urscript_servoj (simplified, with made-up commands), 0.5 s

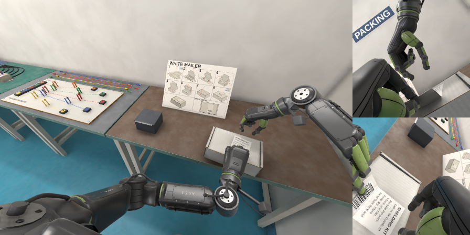R joints 74 32 -63 63 101 -79 -57, 578 -149 986, -1 1 -100, 12 99 1, 18, tips 14 24 124, 15 70 125, 6 43 75, -10 40 66, -21 39 60. L joints 33 3 -77 97 -54 -72 80, 485 -123 947, 79 -14 -60, -59 9 -80, 0, tips 15 -42 124, 17 -51 125, 6 -45 63, -10 -43 56, -22 -42 51. Torso joints 450. Base. Head 18 42. Camera 103 24 1426, 71 23 -67, 31 -95 0
right: servoj([1.2943, 0.5510, -1.1072, 1.1070, 1.7570, -1.3708, -0.9884])
right: rq_move(208)
right: set_thumb([0.014, 0.024, 0.124])
right: set_index([0.015, 0.070, 0.125])
right: set_middle([0.006, 0.043, 0.075])
right: set_ring([-0.010, 0.040, 0.066])
right: set_little([-0.021, 0.039, 0.060])
left: servoj([0.5721, 0.0494, -1.3443, 1.6954, -0.9424, -1.2602, 1.3928])
left: rq_move(255)
left: set_thumb([0.015, -0.042, 0.124])
left: set_index([0.017, -0.051, 0.125])
left: set_middle([0.006, -0.045, 0.063])
left: set_ring([-0.010, -0.043, 0.056])
left: set_little([-0.022, -0.042, 0.051])
set_torso([0.450])
set_base([0.000, 0.000, 0.0000])
set_head([0.3137, 0.7321])

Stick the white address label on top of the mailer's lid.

right: servoj([1.2213, 0.5186, -1.1169, 1.0930, 1.7163, -1.2945, -1.0005])
right: set_thumb([0.015, 0.024, 0.124])
left: servoj([0.5702, 0.0492, -1.3422, 1.6968, -0.9329, -1.2584, 1.3854])
left: set_thumb([0.019, -0.060, 0.116])
left: set_index([0.021, -0.029, 0.116])
set_base([0.000, 0.000, -0.0001])
